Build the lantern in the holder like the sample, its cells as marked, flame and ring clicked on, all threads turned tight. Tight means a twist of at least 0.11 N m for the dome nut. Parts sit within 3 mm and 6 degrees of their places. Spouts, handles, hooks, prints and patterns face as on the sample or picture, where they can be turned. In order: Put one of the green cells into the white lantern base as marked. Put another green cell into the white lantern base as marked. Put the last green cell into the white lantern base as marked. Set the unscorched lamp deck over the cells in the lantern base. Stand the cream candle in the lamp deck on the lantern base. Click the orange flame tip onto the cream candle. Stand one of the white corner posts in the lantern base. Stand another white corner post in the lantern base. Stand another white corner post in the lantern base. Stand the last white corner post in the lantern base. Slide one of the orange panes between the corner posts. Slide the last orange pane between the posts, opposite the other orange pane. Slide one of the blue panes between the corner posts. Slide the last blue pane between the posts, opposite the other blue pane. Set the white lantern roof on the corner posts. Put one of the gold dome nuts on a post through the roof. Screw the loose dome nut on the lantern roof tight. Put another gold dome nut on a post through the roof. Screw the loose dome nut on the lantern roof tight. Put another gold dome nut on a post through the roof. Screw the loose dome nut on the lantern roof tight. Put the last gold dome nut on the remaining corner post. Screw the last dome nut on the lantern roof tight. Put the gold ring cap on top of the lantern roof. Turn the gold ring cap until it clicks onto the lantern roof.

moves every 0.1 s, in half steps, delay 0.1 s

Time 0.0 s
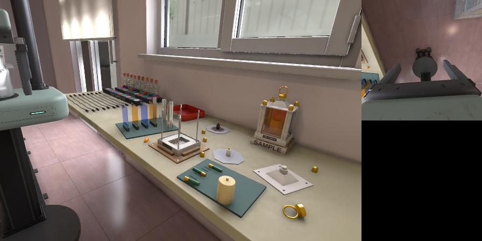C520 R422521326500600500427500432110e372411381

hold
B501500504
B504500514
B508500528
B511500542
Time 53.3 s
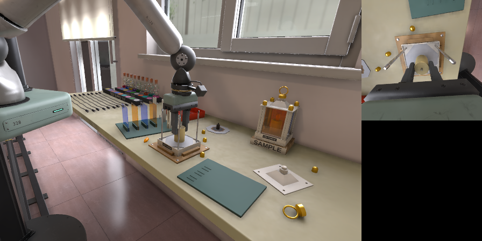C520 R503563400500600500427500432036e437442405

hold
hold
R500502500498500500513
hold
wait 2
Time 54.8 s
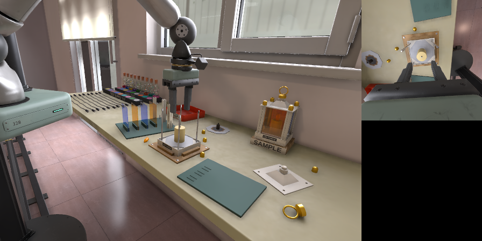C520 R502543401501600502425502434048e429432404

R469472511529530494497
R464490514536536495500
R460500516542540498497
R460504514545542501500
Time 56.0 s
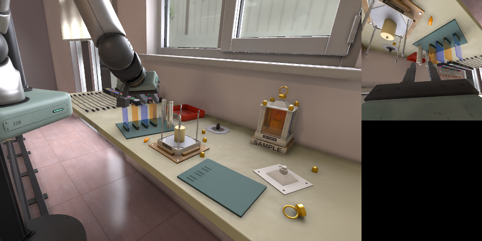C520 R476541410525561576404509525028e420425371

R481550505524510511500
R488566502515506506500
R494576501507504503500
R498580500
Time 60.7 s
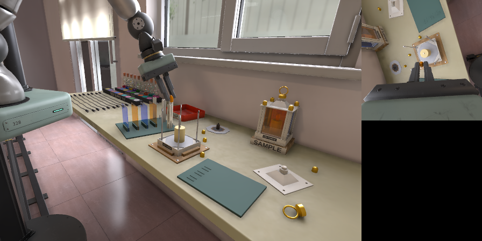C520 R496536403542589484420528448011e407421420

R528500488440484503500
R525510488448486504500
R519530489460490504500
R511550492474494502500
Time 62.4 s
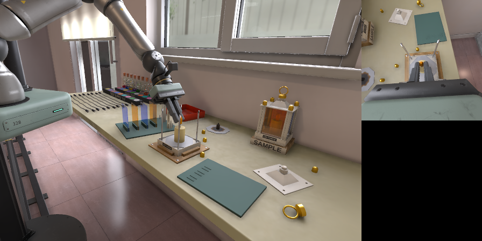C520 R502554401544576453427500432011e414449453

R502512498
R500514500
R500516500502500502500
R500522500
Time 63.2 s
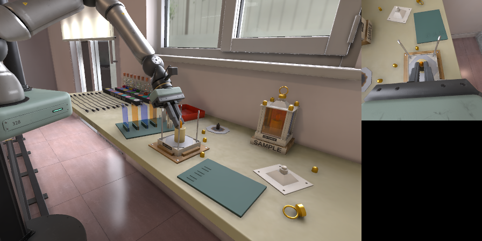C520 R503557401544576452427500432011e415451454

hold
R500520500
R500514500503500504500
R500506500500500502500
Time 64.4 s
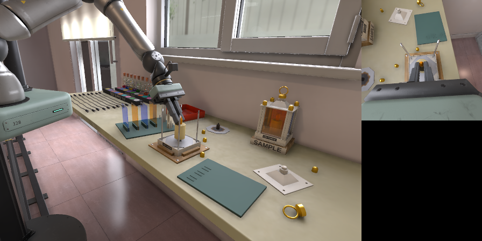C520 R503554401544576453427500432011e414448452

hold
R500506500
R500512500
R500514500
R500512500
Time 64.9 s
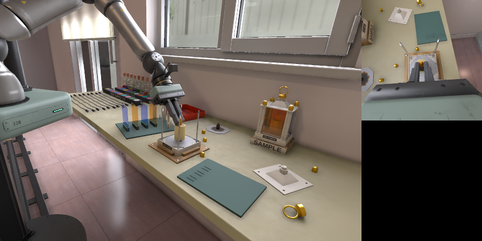C520 R503555401544576453427500432011e414449453

R500508500
R500504500500500500512
hold
hold
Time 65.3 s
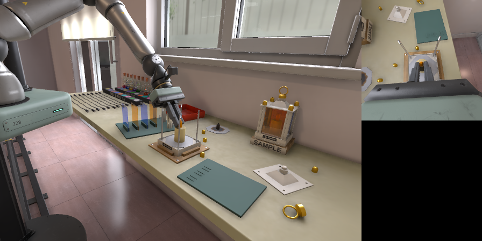C520 R503557401544576453427500432023e415451453

hold
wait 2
R500486500
R500466500
R498440502
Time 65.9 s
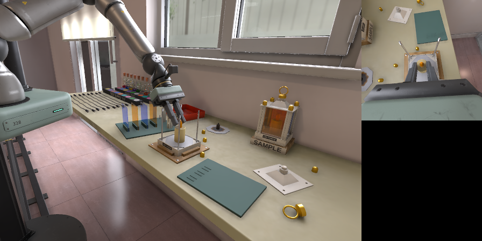C520 R503555401544576453427500432023e415450453

R499424506500500502500
R495430521507498509500
R492450540515496516507
R485478565522496525500
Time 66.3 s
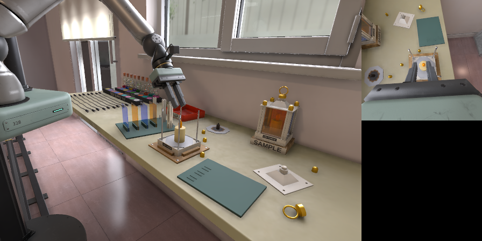C520 R502540404541580456428500431025e409438446

R479500588527494532500
R476510599532492536500
R473512605536490537500
R474514607538490539500
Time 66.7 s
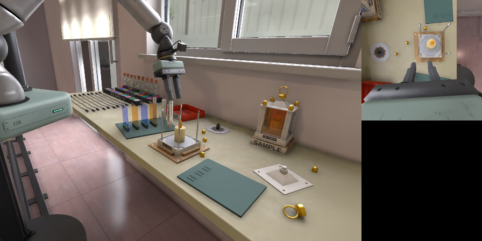C520 R497540423522595477432497427030e411430433

R475518601536490535500
R482530569526492524500
R491540534514496512500
R498528512
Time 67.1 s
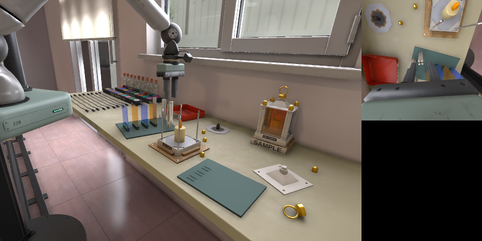C520 R492546441501600499437500422030e421433425

R499512504502500502500
hold
hold
R500514500
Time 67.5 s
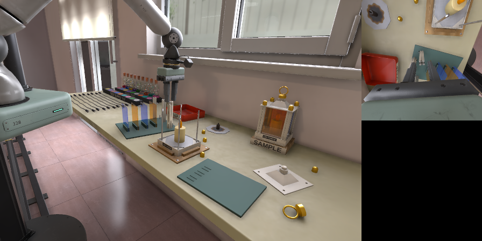C520 R492547442500600500437500422030e422434425

R500528498
R500536498
R500534500
R500526500
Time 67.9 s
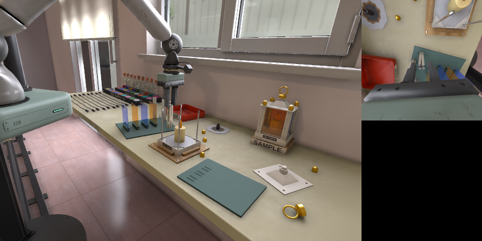C520 R492553442500600500437500422030e424436426

R500516500
R500506500
R500502500
R500500500500500500470
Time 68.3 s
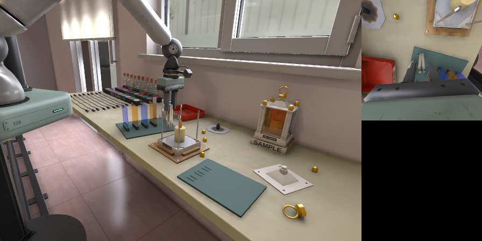C520 R492556442500600500437500422030e426438427

hold
hold
hold
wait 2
R500484500
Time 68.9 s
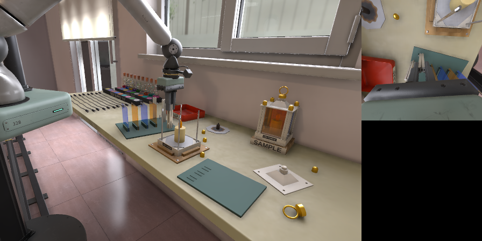C520 R492556442500600500437500422014e426438427

R500464500
R500436498
R503418491
R511414476500504500500
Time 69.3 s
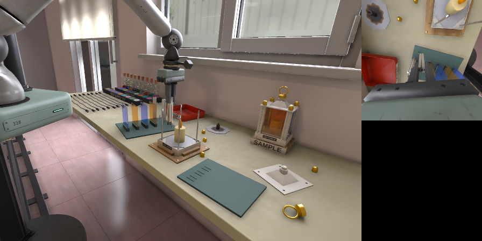C520 R492543441500600500437500422014e421432424

R518420457500508500500
R525430440500510500500
R530438429500510500500
R531440425500512500500
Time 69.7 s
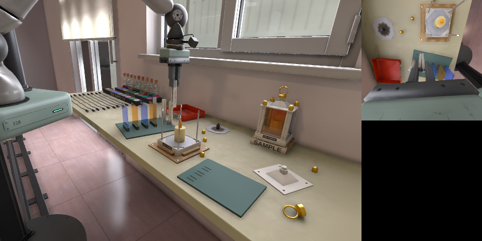C520 R497527429500600500432500426014e418427417

R529444427500512500500
R524468442500508500500
R518494461498506500500
R509504480
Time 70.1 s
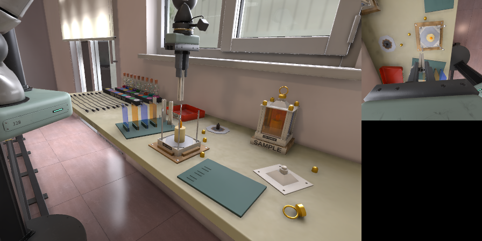C520 R502519417500600500428500431014e419426412

R503502493
hold
hold
R500506502
R500514502
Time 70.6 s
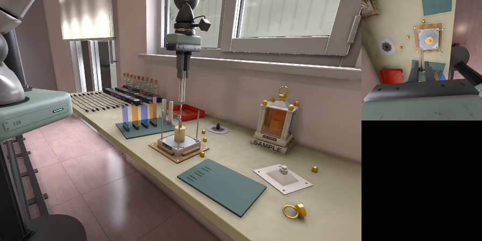C520 R503520415500600500427500432014e420426412

R500516500
R500516500
R500512500
R500508500
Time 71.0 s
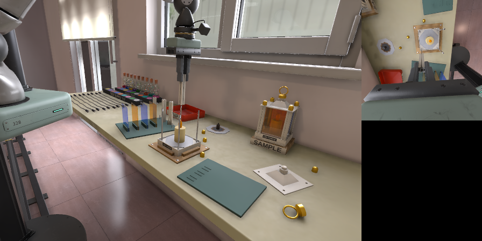C520 R503523415500600500427500432014e421427412

hold
hold
hold
R500510500
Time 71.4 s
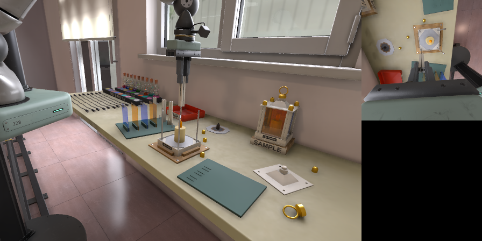C520 R503524415500600500427500432014e421427412

R500524500
R500544500
R500558500
R500568500
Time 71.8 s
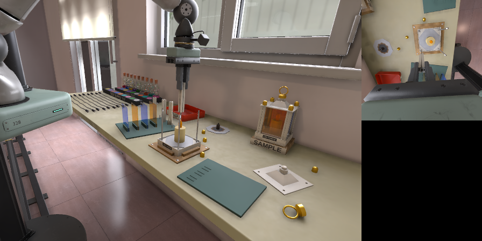C520 R503533415500600500427500432014e424430413

R500570500
R500564500
R500554500
R500540500
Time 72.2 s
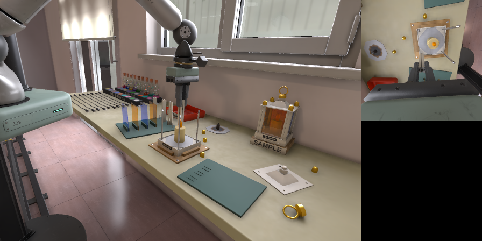C520 R503546415500600500427500432014e428434414

R500526500
R498516500
R500508500
R500502500
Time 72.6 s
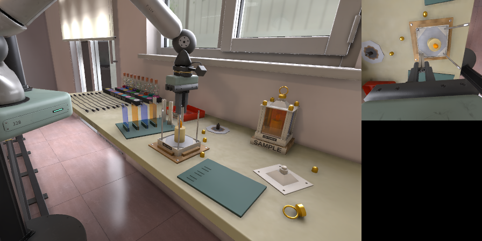C520 R503551415500600500427500432014e431437415

hold
hold
R500500500500500502512
hold
hold
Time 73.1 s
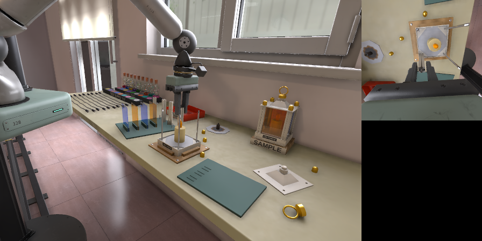C520 R503551415499600500427499432026e431438415

hold
hold
hold
R500482500
R500458502
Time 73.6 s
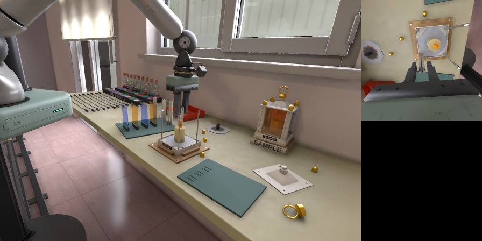C520 R503551415499600500427499432026e431438415

R499432504e470470502
R495418509500502500504e464466503
R488434528500504500500
R479464552500508500500
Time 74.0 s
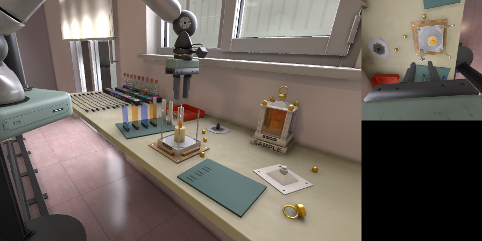C520 R502535418500600500426500433030e424430415

R471498575500512500500
R463518590500514500500
R460528597500514500500
R460530599500514500500
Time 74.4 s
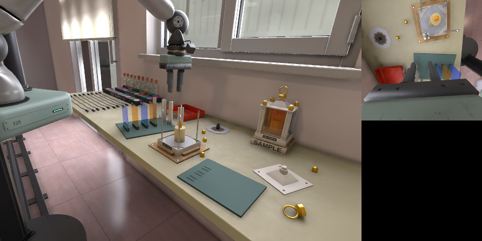C520 R495536434500600500420500439030e420430421

R460530599500514500500
R462530595500514500500
R467534578500512500500
R474538558500508500500
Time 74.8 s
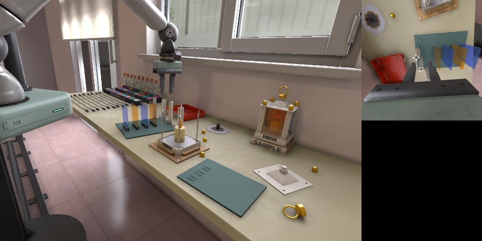C520 R487543455500600500414500448030e416432432

R487524532
hold
hold
hold
